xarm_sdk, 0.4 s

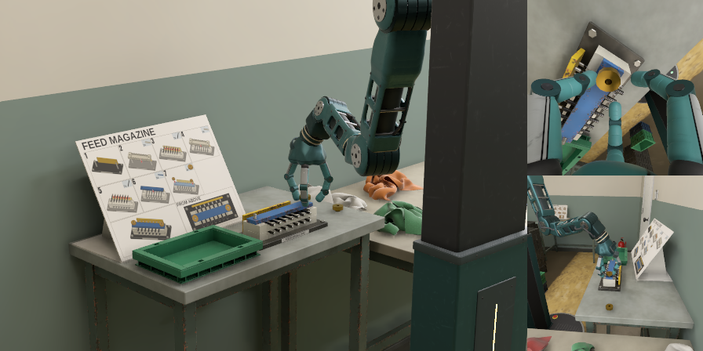R 498 -120 81, 0 0 -100, -98 -18 0, 47, tips 0 -33 153, 27 16 152, -27 15 152. Base. Camera -1049 1247 707, 76 -60 -27, -62 -78 0
arm.set_servo_cartesian([497.6, -120.1, 80.6, 179.8, 0.0, -79.9])
arm.set_gripper_position(272)
arm.move_thumb(0.0, -33.4, 152.7)
arm.move_index(27.3, 15.8, 152.3)
arm.move_middle(-26.7, 15.4, 152.0)
base.move(0.0, 0.0, 0.0)

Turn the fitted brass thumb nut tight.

arm.set_servo_cartesian([486.0, -148.2, 79.9, 179.9, -0.1, -80.2])
arm.move_thumb(0.0, -33.6, 152.6)
arm.move_index(27.9, 16.5, 152.3)
arm.move_middle(-26.3, 15.1, 151.9)
base.move(0.1, 0.0, 0.0)
